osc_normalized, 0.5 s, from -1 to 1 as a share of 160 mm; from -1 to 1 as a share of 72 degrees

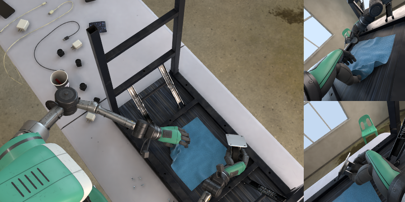R 793 -229 817, 63 67 -39, 73 -68 0, 32, tips 14 22 124, 18 69 125, 4 69 125, -13 68 122, -28 64 109. L 622 -56 783, 26 -22 -94, -71 62 -34, 50, tips 15 -14 124, 21 -79 125, 4 -79 125, -13 -80 121, -28 -82 109. Camera 247 -386 2340, 24 33 -91, 79 -61 -2

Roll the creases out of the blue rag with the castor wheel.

[0.000, 0.000, 0.000, 0.000, 0.000, 0.000, 0.65, 0.000, 0.000, 0.000, 0.000, 0.000, 0.000, 0.000, 0.000, 0.000, 0.000, 0.000, 0.000, 0.000, 0.000, 0.000, -0.006, 0.000, -0.021, 0.000, 0.000, 0.000, -0.04, 0.000, 0.000, 0.006, 0.000, 0.000, 0.000, 0.000, 0.000, 0.000, 0.000, 0.000, 0.000, 0.000, 0.000, 0.000]
